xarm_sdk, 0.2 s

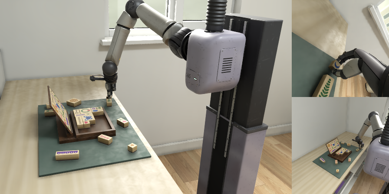R 274 -503 35, 0 0 -100, -40 -92 0, 21, tips 13 22 104, 20 56 105, 6 56 105, -8 34 52. Base. Camera 702 812 580, -41 -84 -37, -90 43 3
arm.set_servo_cartesian([274.2, -503.5, 34.8, -180.0, 0.0, -23.5])
arm.set_gripper_position(226)
arm.move_thumb(12.7, 21.8, 104.4)
arm.move_index(20.2, 55.9, 105.1)
arm.move_middle(5.5, 55.7, 105.3)
arm.move_ring(-8.1, 34.1, 51.9)
base.move(0.0, 0.0, 0.0)

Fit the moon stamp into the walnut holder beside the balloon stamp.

arm.set_servo_cartesian([277.0, -499.1, 54.5, -180.3, 0.1, -22.8])
arm.set_gripper_position(72)
arm.move_thumb(13.5, 28.3, 102.7)
arm.move_index(20.0, 53.0, 104.2)
arm.move_middle(5.4, 52.1, 104.2)
arm.move_ring(-8.1, 34.0, 50.9)
base.move(-0.3, -0.1, 0.0)
